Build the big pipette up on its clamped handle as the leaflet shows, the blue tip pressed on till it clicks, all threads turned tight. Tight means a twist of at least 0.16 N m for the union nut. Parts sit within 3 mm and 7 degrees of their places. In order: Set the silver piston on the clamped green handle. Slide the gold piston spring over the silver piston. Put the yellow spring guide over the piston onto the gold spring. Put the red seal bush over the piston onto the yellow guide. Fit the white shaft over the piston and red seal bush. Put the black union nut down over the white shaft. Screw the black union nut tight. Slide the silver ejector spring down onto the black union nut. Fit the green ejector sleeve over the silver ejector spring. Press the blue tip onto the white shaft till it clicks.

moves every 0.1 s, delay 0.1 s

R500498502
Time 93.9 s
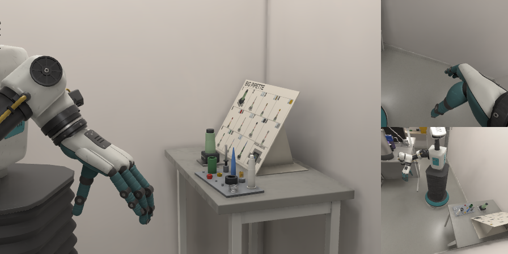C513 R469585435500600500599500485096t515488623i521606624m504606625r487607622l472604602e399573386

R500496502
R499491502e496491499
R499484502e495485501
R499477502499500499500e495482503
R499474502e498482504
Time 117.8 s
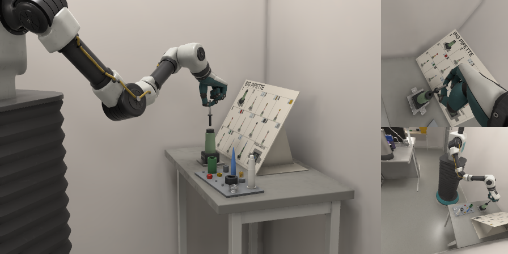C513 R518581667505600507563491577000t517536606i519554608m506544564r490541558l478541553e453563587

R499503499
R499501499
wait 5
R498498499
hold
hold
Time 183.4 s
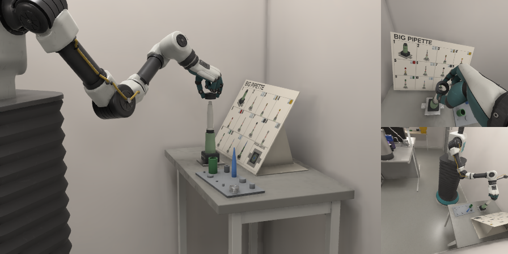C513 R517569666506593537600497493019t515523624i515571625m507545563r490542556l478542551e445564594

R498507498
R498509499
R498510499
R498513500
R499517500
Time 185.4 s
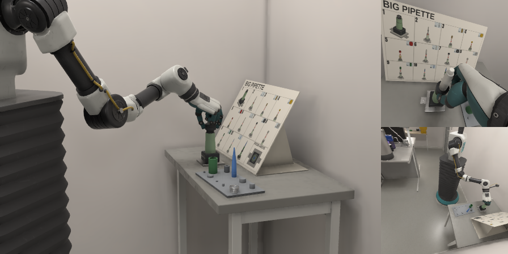C513 R517596666506593537600497493019t515524624i515571625m507545563r490542556l478542551e440570587

hold
hold
hold
R499498499500502500500
R498500500500511500500
R498501501500522500500
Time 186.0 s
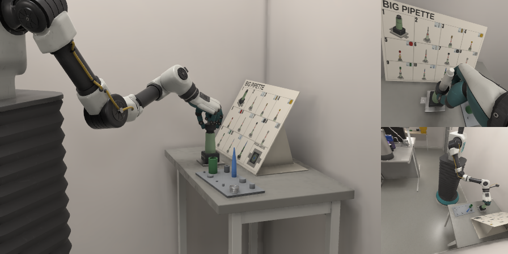C513 R517596666507593537599497490020t516523624i515570625m507545563r490542556l478542551e440569589

R497501501500535500500
R496501502499544500500t501509498i501492498r500501500
R497501502499540500500t500504500i500497500
R498501502499530499500t500499500i500501500r500499500
R500499500500508499500t500497500i500503500r500499500
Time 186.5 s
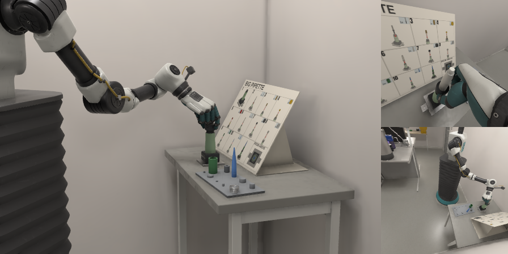C513 R516597666527593526574497433021t515522625i515570625m507545563r490543556l478542551e438557607

R500498498500486500500t501496500i500505500
R501498496500468500500t501497500
R501497496500457500500i500502500
R502497497500450500500t500499500m500499504r500500503l500499503
R503497499501448500500m500499505
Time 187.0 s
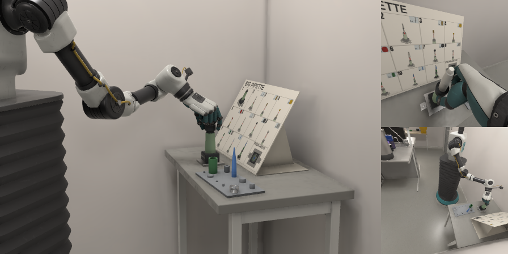C513 R517597666516593533593497462027t515518625i515575625m507545563r490542556l478542551e438566596

R503498501501450500500i500501500m500499507r500499503
R502497501501453500500m500500506l501499505
R502497502501455500500t500506500i500496500m500500506r500499507l501498506
R501497502501457500500i500493500
R501498501500459501500i500496500l500500503
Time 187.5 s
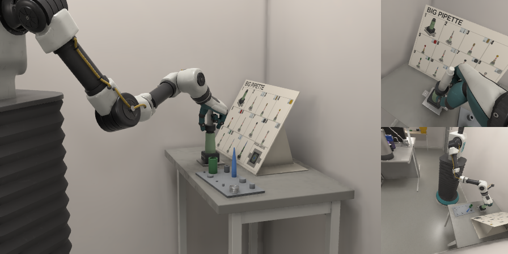C513 R517597666482593532583497555024t515520625i515574625m507543573r490540563l479539558e455566576

R502497501500462501500t500499500i500496500
R501497502501467501500t500503499
R500497501501483500500t500508498i501492498m500500498r500500498l500500498
R498497499500506500500t500513498i501490498m500500497r500500497l501500497
R497497497500525500500t500509499i501495499m500500497
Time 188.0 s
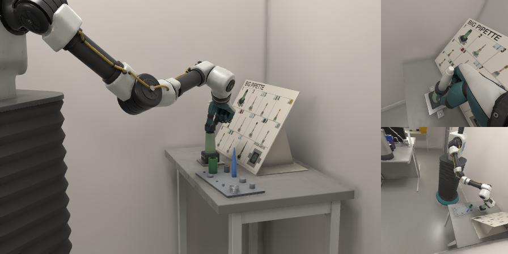C513 R518597667468593520547498588020t516522624i515570625m507544573r490540565l479539559e464558579

R496497497500536499500t500505499i500498500m500500497r500500497l501501497
R496497497500540499500t501504499m500500497r500500497
R496498498500542500500i500495499m500500497l500500498
R496498499500544500500t502505499i501493498m500500497r500501498l500500498
R496499500500545499500t502507499i501493498m500500497r500501498l500500498
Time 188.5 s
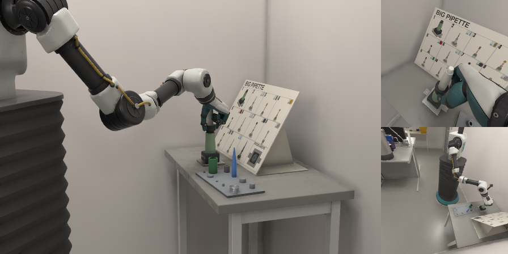C513 R517597666487593535592498540020t514523624i515571625m507544568r490540561l479540555e448569579

R495499500500549499500t503509499i501493499m500500497r500501497l500501498
R495498501499551500500t503511498i501492499l500501498
R495498502499552500500t503512498m500501498r499501498
R496498503499549499500t501508499i500494499r500500499
R497498503499541499500t501502500i500499500m500500501r500500501l500500501
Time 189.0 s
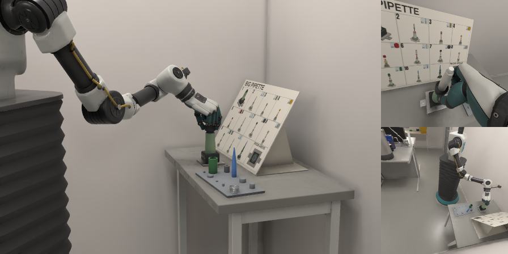C513 R517597666517593534592498461020t514522624i516569625m507544564r490542558l479541552e437566596

R499498502499525500500t501498500i500502500
R500498500500502501500t501496500i500504500
R500498497500480501500t501496500i500504500
R501499496500463500500
R502498497500454500500m500499503r500500502l500500502
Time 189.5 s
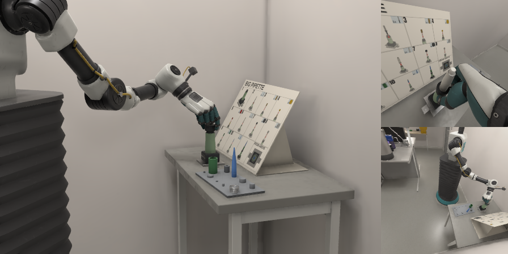C513 R517597666522593530583497445026t514518624i515574625m507544565r490541559l478541553e437564599

R502498498500450500500t501499500i500501500m500500506r500498503
R502498499500449500500i500501500m500500506r500498504l501498503
R502498500500451500500i500501500m499500505r500498503l501498504
R502497501501455500500i500501500m499500503r500500502
R502498502501457500500t500506500i500495500m500500503r500501503l500500503
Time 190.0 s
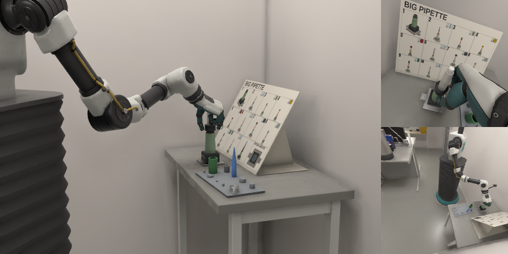C513 R517597666492593536595497530027t515517624i515576625m506543572r490539563l479539557e449569579

R502498502501457501500
R502498502500458501500i500495500
R502497501500463501500t500499500i500494500
R501497501501470501500t500503499i500496499m500500499
R499497500501490500500t500508498i501493498m500500497r500500498l500500498
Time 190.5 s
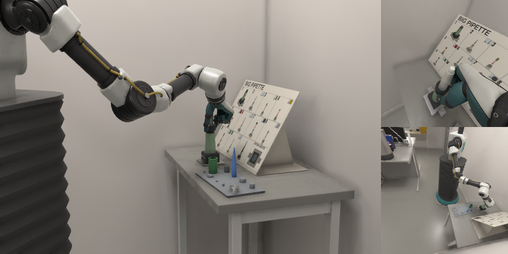C513 R518597666471593522556498583021t515521625i515571626m507543574r490540566l479539560e462560578

R497497498500512500500t501513497i502490497r500500497
R496497497500529500500i501491498m500500497l501500497
R496497498500538500500i501490498m500500497r500500497
R496497498500541499500i501489498m500500497r500500497l501501497
R496497499500543499500m500500497
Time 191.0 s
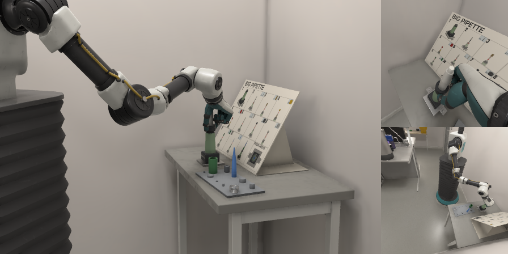C513 R517597666478593531578498562019t514523624i515570625m507543570r491540562l479539556e454567576

R496497499500544499500m500500497r499500497l500500498
R496498500500547500500m500500497l500500498
R496498500500549500500t503511498m500500497r500501497l500500498
R495498501499552499500
R496498502499553499500m500501498r500501498l500501498
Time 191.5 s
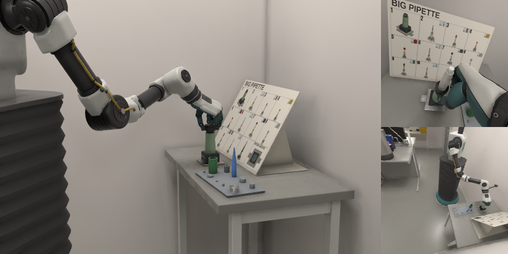C513 R517597666505593538600498493019t514522624i516569625m507543566r490540558l479540553e441570587

R497497503499547499500
R497497502499537500500
R498497501499525500500t505511499i501491498m500501499r500502499l500501499
R499497500499512500500
Rt505512498
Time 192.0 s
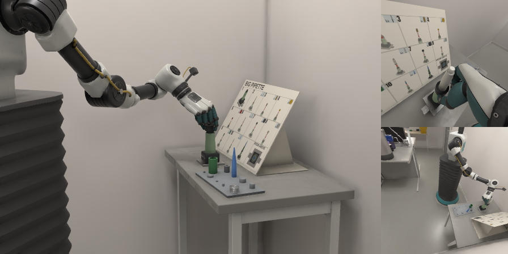C513 R516597666529593523567497426020t514522624i516569625m507545563r490542556l478541551e438556609

hold
hold
R500497500500499500500t502506499i500495499
R501497500500496500500t500499500i500499500
R501497499500488500500t500497500i500502500
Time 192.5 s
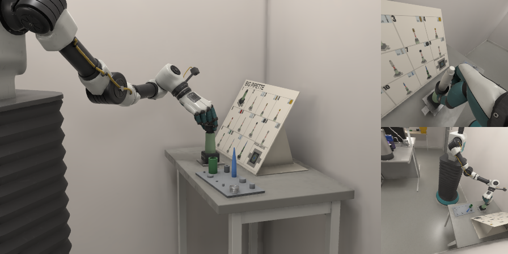C513 R516597666529593523567497426020t514522624i515570625m507545563r490543556l478542551e438556609

R501497498500479500500t500496500i501504500
R501498498500467500500t500496500i500506500m500499503r500499502l500499501
R502499497500456500500t500497500m500499506r500497503l501497503
R502499497500450500500t501499500m500498508r500498506l501498505
R503498499500449499500m500499507r500499504
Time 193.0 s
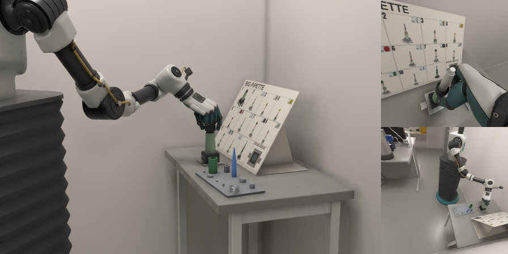C513 R517597666515593534593498464028t514517624i515575625m507544566r490542557l478540552e438567595

R502497501501451500500m500500505r500500503l500500502
R502497501501454500500r500500502l500500503
R502497501501456500500t500509500i500495500m500500502r500500505l500500504
R502498501500457501500t500510500
R502498502500458501500t500505500i500495500
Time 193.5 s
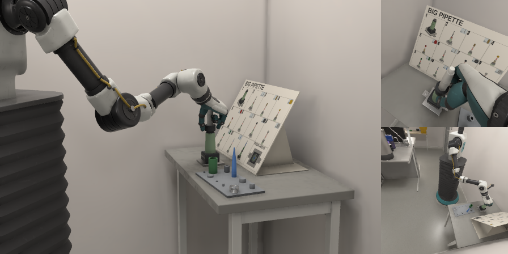C513 R517597666485593534587497549026t515518624i515575626m507544574r491540563l479539558e452568577

R502497502501462501500t500498500i500495500
R501497501501468501500i500497500
R500497500500485500500t499506499i500496499m500500499r500500499
R498498499500508500500t500511498i501491498m500500497r499500497l500500498
R496498497500526500500t500509499i501494499l501500497
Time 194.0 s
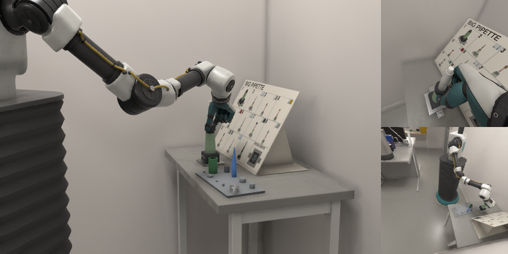C513 R518597667468593520548497588021t515521625i515570625m507543574r491540566l479539560e464558579

R496498497500536500500t501507499i501495499m500500497r500500497
R496498498500541500500t502507499i501493499m500500497r500500497l501500498
R495498499500543500500t503508499i501491498m500500497l500500498
R495498500500544499500t503509498i501490497m500500497r500500497l500500498
R495498500500546499500t503510498i501489497m500500497l500500498
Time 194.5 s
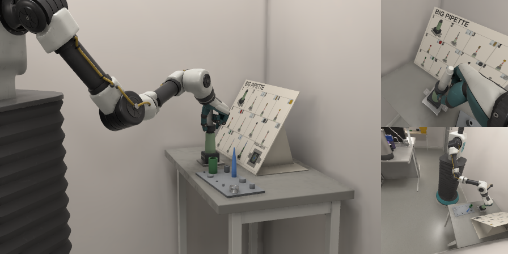C513 R517597666488593535592498538019t514523624i515570625m507543569r490540561l479540556e448570579

R495498501500549499500t503511498m500500497r500501497l501501498
R495498502500552500500m500500497l501501498
R496498503499553500500m500500497r500501497l500501498
R497498503499549499500t502507499i501494499m500500499r500500499l500500499
R497498503499540499500t500502500i500499500m500500501r500500501l500499501
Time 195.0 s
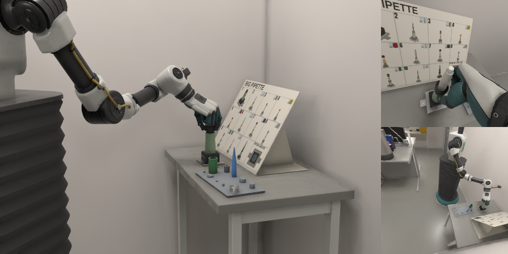C513 R516597666520593531587498452019t514523624i515569625m507543564r490541558l479541552e437563601

R499497502499524499500t501499500i500502500m500500502
R500498500499500500500t501496500i500504500
R501498498500478500500t502496500i500504500
R501498497500462500500
R502497497500454500500m500500502r500500502l500500502
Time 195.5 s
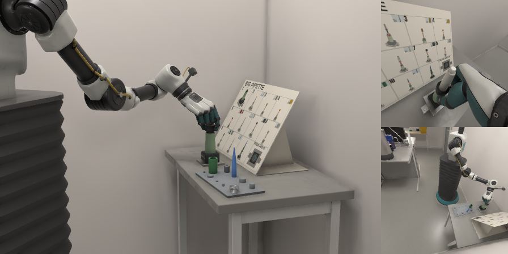C513 R517597666522593530584497446025t514518624i515574625m507543566r490541559l479540554e437565598

R502497498501450500500i500501500m500500505r500499504
R503497500501449500500i500502500m500500506r500499504
R503497501501451499500m499500505r500500504l500500502
R502497501501455500500m499500503r500500502
R501498501500456500500t500506500i500494500m500500502r500500503l501499504
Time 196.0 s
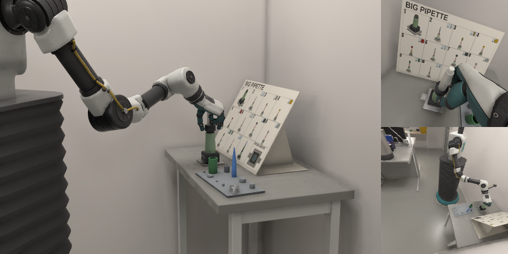C513 R517597666491593536595497531027t514517624i515576625m506543572r490540564l478540556e449569578

R502498502500457500500i500490500
R502498502500459501500i500496500
R502497502500464501500t501500500
R500497501501472501500t501505499i501497499r500500499l500500499
R499497500501492500500t501509498i502491498m500500497r500500497l500500498
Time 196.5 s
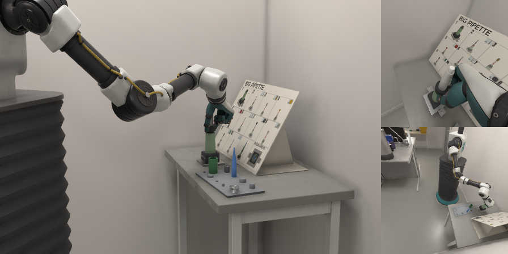C513 R518597667469593521551498586021t515521625i515572625m507543574r490540566l479539560e464557580

R498497498500514500500t500512498i501489498l501500497
R497497497500530500500m500500497r500500497
R496497497500538500500t501511498i501490498m500500497r500500497l501500497
R496497498500542499500i501489498m500500497
R496498498500543499500m500500497r500500497l500500498
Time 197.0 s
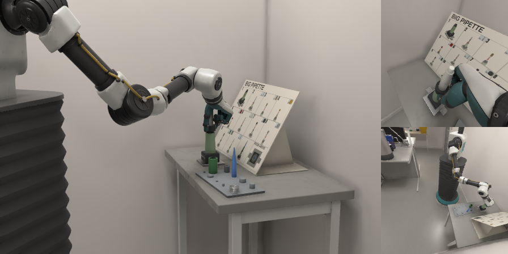C513 R517597666479593531579498561019t514523624i515570625m507543569r491540562l480539556e454567576

R496498499500544499500m500500497r500500497l500500498
R496498499500547500500
R495498500500550500500t502511498m500500497r499501497l500501498
R495498501499552500500
R496498502499553500500
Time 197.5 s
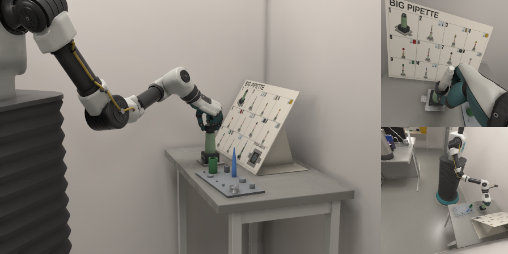C513 R517597666509593537598498481019t514523624i515569625m507543565r490540558l479539553e438568593

R497498502499546499500i501491498m500501498r500501499l500501499
R497497501499536499500
R498497501499522500500
R499497500499510500500t504512498m500501499r500501499l500501499
R500497499500503500500
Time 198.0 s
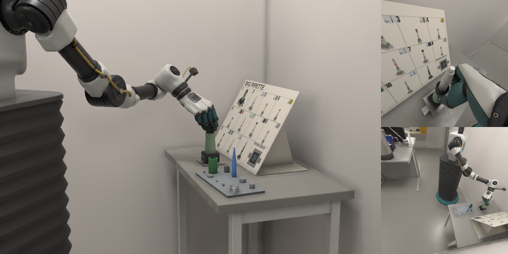C513 R516597666530593523567496426020t513523624i515570625m507544563r490541557l479541552e438556609

hold
Rt504511498r500501500
R500498499500499500500t502505499i501496499
R500497499500498500500t499500500i500501500r500499500
R500497499500491501500t500498500i500502500r500499500
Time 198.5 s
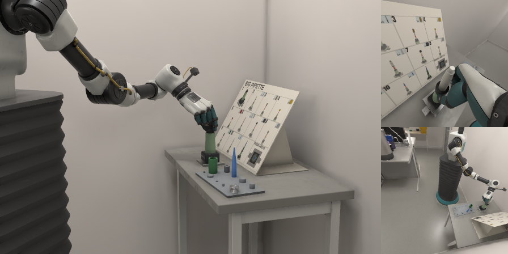C513 R516597666530592523567497426021t514522624i515570625m507545562r490542556l478541551e438556608

R501498499500483501500t500496500i500504500
R501499497500472500500t501495500i500506500m500499504r500499502l500499502
R501499497500460500500i500504500m500498507r500499503l500499503
R502499497500452500500t501498500m500499508r499501505l501498506
R503498498500449500500m500500506r500500506
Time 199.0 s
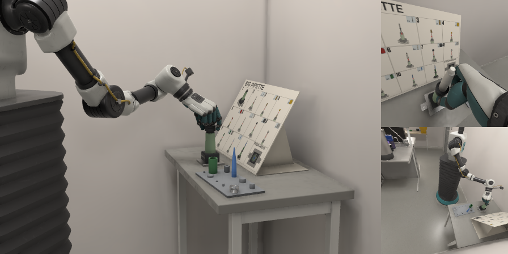C513 R517597666515593534594497466028t514517625i515576625m507543567r490540559l478540553e438568592

R503498499500449500500t500501500m500500505
R502497501501453500500t500501500r500498503l500500502
R502498502501455500500t500504500i500497500m499500503r500500503l500500503
R501498501500457500500t500506500i500495500
R502498501500458501500
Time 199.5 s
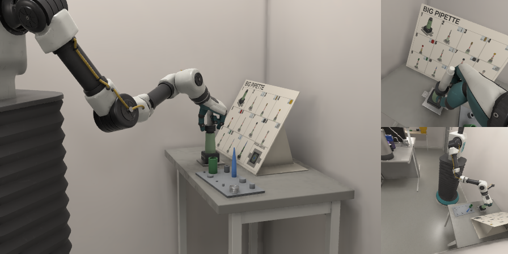C513 R517597666484593533586497551026t515519625i515575625m506543574r490540565l479539559e454567576

R502498502500460501500t500505500i500495500
R501497502501466501500t500501500i500495500
R500497501501477501500t500500499i500495500
R499497499500499501500t500505499i501497499
R497498498499520500500t500510498i501494498m500500498r500500498l500500498
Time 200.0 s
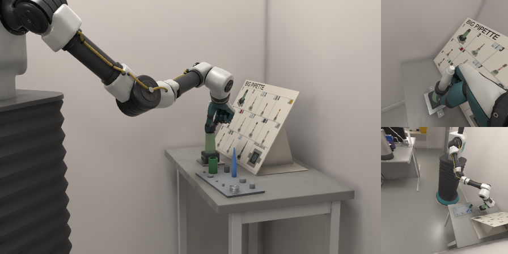C513 R518597667468593520546497589021t515521625i515570626m506543574r490541566l479539560e465557580

R495498497500533500500t501508499i501496499m501500497r500500497
R495498498501539500500t502507499i500495499l501500497
R496498498501543500500t503507499i501493499m500500497r500500497
R496498499500544500500t503508499i501491498m500500497r500500497l501501497
R496498500499545499500t503509498i501490498m500500497
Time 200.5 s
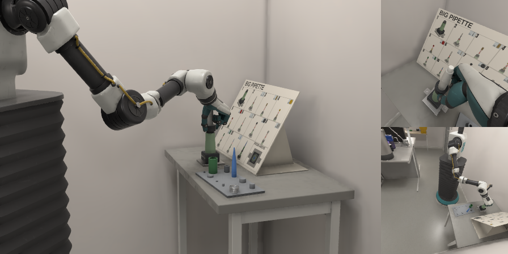C513 R517597666486593535590497544019t514523624i515570625m506543571r490541563l479539557e449569578

R495498501499548499500t503511498i501490498m500500497r500500497l500500498
R495498502500550500500t503512498i501490498m500500497l500500498
R496498502500551500500m500500497r499500497l500500498
R496498503499551499500t503510498i501492498r500500498
R497498503499544499500t501504499i500498499m500500501r500501500l500500501
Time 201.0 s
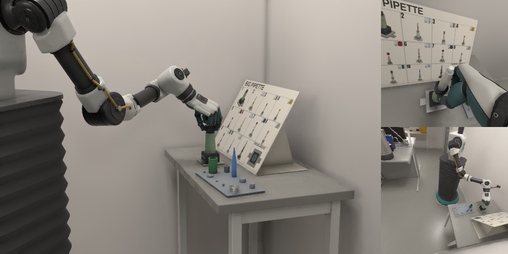C513 R516597666517593533591498458019t514522624i515569625m507543566r490540559l479540553e437564599

R498497503499533499500t500499500i500501500r500500502
R500497501500510499500t501497500i500503500
R501497499500486500500t502496500i501505500
R501498497500467500500i500504500
R501498497500457500500t500498500
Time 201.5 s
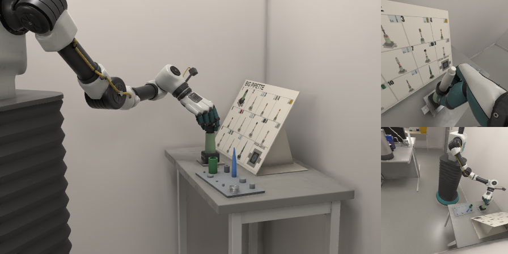C513 R517597666524593528581497441025t514518624i515573625m506543567r490540560l479540554e437563600

R502498497500451500500m500500502r500500502l500500501
R503497499500449500500i500501500m500500505l500500502
R503497501501450500500m500500505
R502497501501453500500t501500500m500500504r500500502l500500502
R502497501501455500500t501505500i500494500m500500503r500500504l501499504
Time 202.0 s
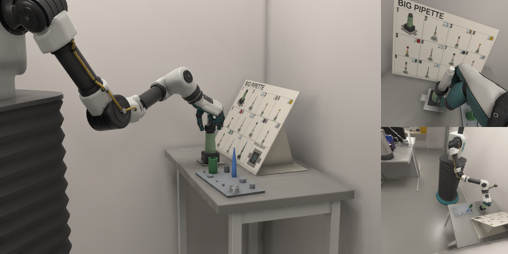C513 R517597666493593536597497525028t514517624i515576625m506543572r490540562l478540556e448569579

R501498501501457500500i500491500
R502498502500458501500t500505500i500496500
R501498502500462501500t500504500i500501500
R501497502501468501500t499500500i500499500
Rt500504499i501493499m500500499r500500499l500500499
